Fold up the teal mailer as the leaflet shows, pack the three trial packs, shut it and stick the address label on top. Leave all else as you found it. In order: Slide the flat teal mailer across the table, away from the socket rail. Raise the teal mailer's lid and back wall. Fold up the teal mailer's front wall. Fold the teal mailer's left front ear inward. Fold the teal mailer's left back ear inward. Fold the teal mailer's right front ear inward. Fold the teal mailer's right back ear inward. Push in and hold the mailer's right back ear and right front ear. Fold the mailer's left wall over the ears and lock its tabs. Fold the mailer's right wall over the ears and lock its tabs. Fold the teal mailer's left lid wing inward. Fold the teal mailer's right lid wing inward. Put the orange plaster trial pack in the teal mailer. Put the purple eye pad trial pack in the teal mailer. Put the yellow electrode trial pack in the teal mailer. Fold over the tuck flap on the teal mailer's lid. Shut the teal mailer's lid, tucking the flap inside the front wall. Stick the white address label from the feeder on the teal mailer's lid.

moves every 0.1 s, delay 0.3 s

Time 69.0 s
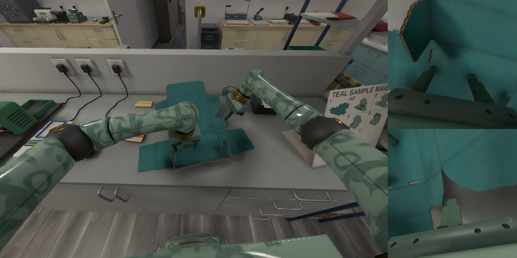C549 R537615369456590494477495597000e587567305 L492620329496599513597501523074e426565297 E495549

R496486462514502488500
R482487466512503482500
R474490474508504480500 L500512500
R469497480505502484500
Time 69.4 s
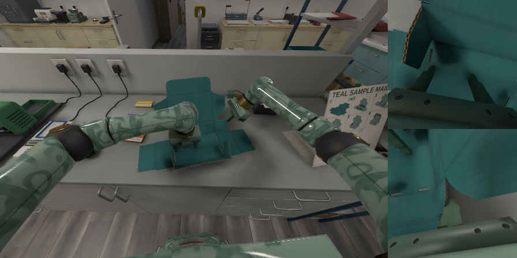C549 R536611359451587505478482596000e603571294 L492620329497599513598500522074e426565297 E495549

R508503508498499505500 L499500501500500500500
hold
R515501508
hold
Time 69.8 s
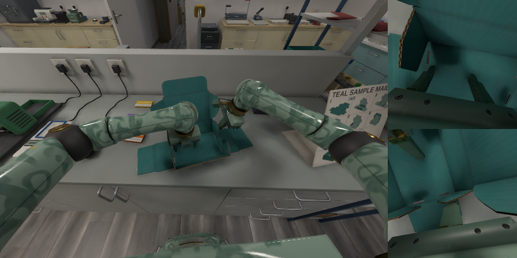C549 R528608349471594518479476595000e602569296 L492620329497599513597500523074e426565297 E495549

L498501499
hold
hold
hold
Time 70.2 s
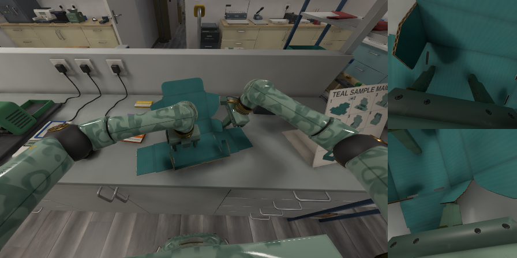C549 R533608352461591514480477595000e605569293 L492620329497599513597500523074e426565296 E495549

hold
hold
hold
hold
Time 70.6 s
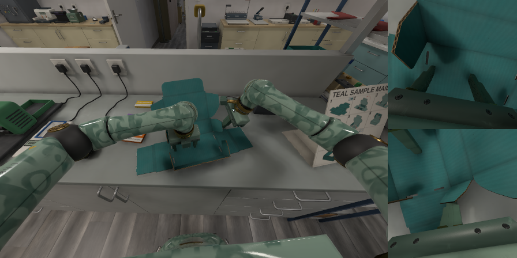C549 R533608352462591514480477595000e605569293 L492620329497599513597500523074e426565296 E495549

hold
hold
hold
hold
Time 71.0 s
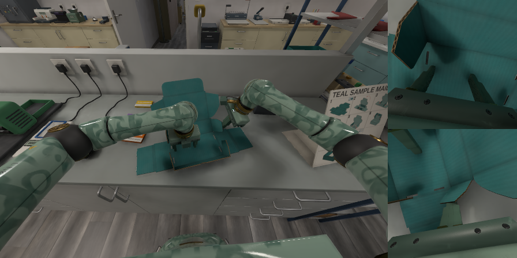C549 R533608352462591514480477595000e605569293 L492620329497599513597500523074e426565296 E495549

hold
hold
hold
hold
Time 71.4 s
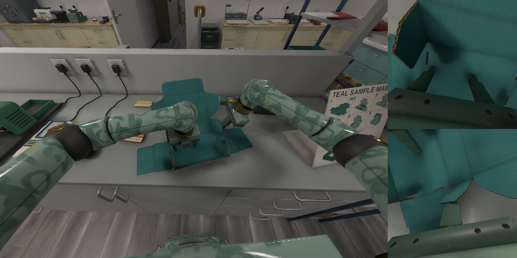C549 R533608352462591514480477595000e605569293 L492620329497599513597500523074e426565296 E495549

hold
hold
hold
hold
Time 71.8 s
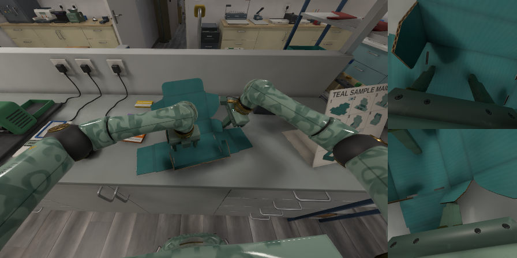C549 R533608352462591514480477595000e605569293 L492620329497599513597500523074e426565296 E495549

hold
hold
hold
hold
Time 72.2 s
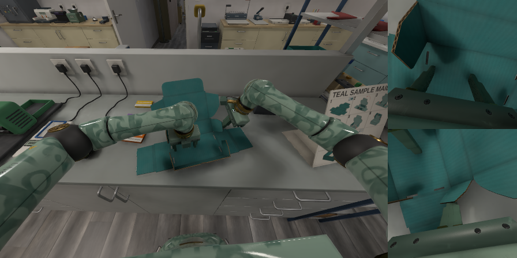C549 R533608352462591514480477595000e605569293 L492620329497599513597500523074e426565296 E495549

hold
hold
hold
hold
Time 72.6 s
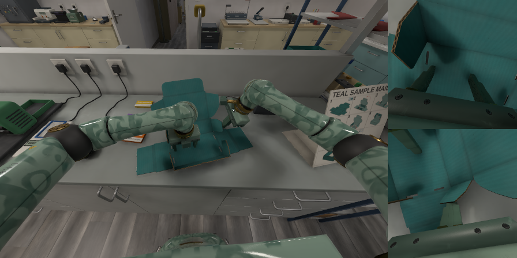C549 R533608352462591514480477595000e605569293 L492620329497599513597500523074e426565296 E495549

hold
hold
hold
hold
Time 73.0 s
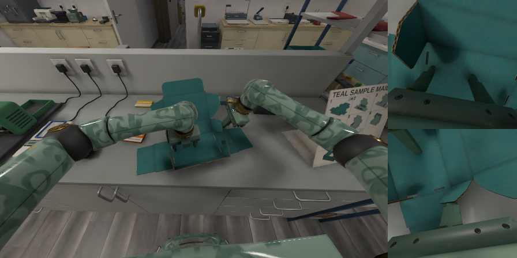C549 R533608352462591514480477595000e605569293 L492620329497599513597500523074e426565296 E495549

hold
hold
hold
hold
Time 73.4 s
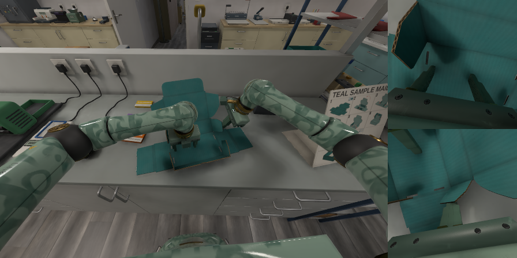C549 R533608352462591514480477595000e605569293 L492620329497599513597500523074e426565296 E495549

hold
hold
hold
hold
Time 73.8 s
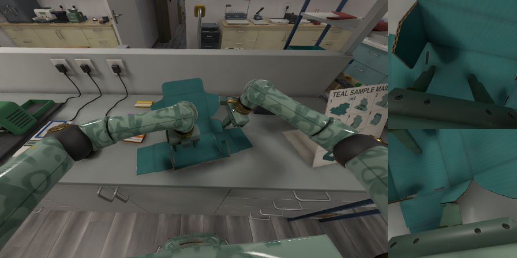C549 R533609352462591514480477595000e605569293 L492620329497599513597500523074e426565296 E495549

L500499500
L499498499
L498499496501498500500
L496500494501496500500
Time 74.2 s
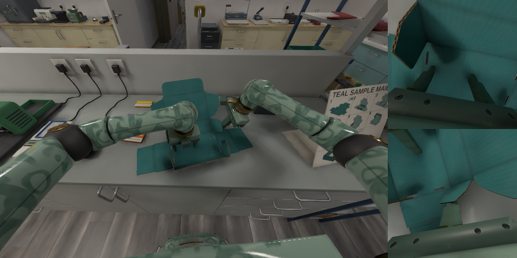C549 R533609352462591514480477595000e605569293 L492620329497599513597500523074e426565296 E495549

L497503495501496500500
L499506498
L500509499
R499500500500499500500 L500511499
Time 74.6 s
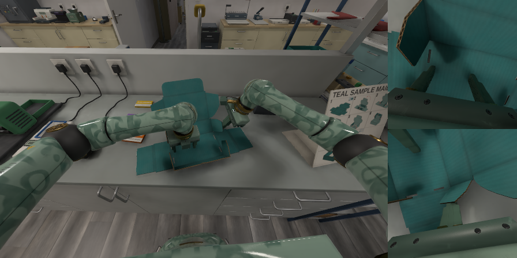C549 R533609352462591514480477595000e605569293 L491620327496599514597500526074e425564296 E495549

R494500498500496499500 L500512499499500499500
R488499494500494498500
R484498490502497494500
R482498489503501490500
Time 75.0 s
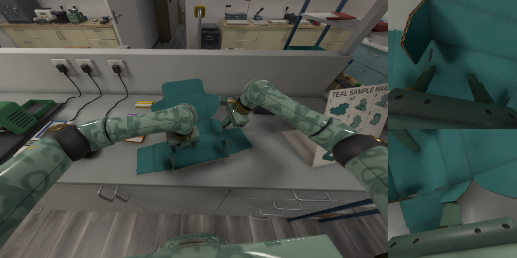C549 R533609353462591514479477595000e605569294 L491620328495599515596500527074e425565296 E495549

R480500490503502491500
R479502492502501495500
R486502496501500498500
hold
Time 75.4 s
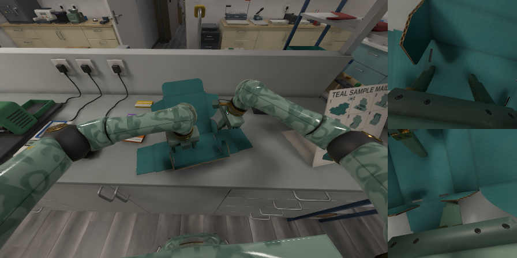C549 R527608349469594515473477594000e601568297 L491620328496599514596500527074e425565296 E495549

R500500500500500500500
hold
hold
R490506504502500501500
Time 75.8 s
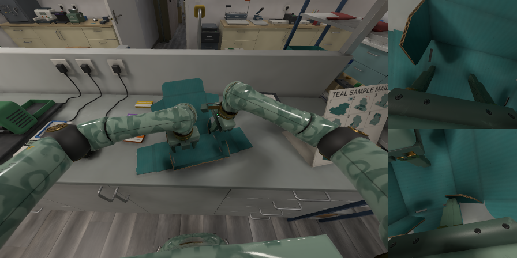C549 R521608346474595517473476593000e597568299 L491620328496599514596500527074e425565296 E495549

R481511508505501502500
R481513510505501502500
R486511510505500501500
R492508507
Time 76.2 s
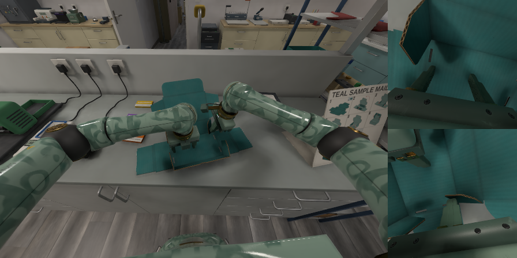C549 R520609347473595518473474593000e596569299 L491620328496599514596500527074e425565296 E495549

R496504504502500501500
hold
R502499500500500500500
R510492494496500499500
